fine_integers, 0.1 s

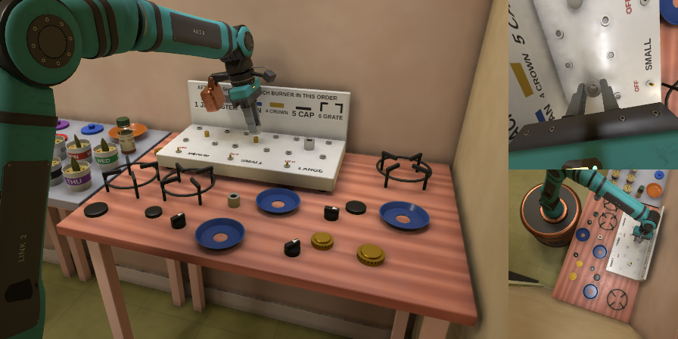R 832 86 99, 8 -21 -97, -94 -35 0, 27. Camera 45 -569 522, 67 56 -48, 63 -77 -2
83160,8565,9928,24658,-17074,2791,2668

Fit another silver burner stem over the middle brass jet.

83177,8548,9684,24652,-17073,2793,23
